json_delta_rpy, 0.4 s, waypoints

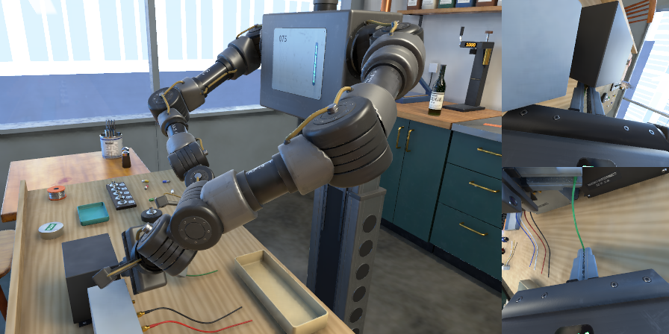R 530 152 26, 51 55 -66, 31 -83 -46, 1. L 640 155 73, 18 -77 -61, -3 -63 78, 7. Base. Camera 758 803 512, -49 -80 -34, -86 52 2

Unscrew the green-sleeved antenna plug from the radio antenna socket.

{"right": {"position": {"x": -0.3, "y": 0.1, "z": 0.0}, "rotation": {"roll": 0.0, "pitch": -0.1, "yaw": 0.0}, "grip": 0.00}, "left": {"position": {"x": -1.8, "y": -2.6, "z": -0.2}, "rotation": {"roll": 15.9, "pitch": -0.6, "yaw": -0.1}, "grip": 0.20}, "base": {"forward": 0.1, "left": 0.0, "turn_left": 0.0}}
